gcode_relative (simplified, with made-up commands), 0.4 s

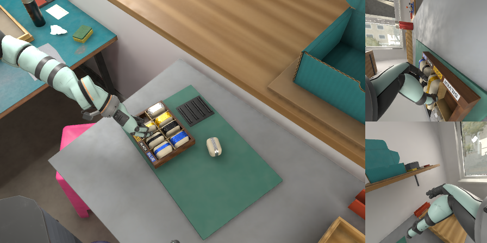R 451 -253 400, 69 56 -45, 67 -73 12, 81, tips 13 -10 103, 18 89 104, 3 90 105. L 494 217 48, 63 9 -77, -15 99 -1, 24, tips 12 -14 105, 13 -64 105, 5 -36 57. Base. Camera 406 -331 863, 20 52 -83, 90 -43 -6

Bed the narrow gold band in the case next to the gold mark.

T2 G91 G1 X0.6 Y-0.6 Z19.7 A0.0 B0.1 C0.5 S26.1
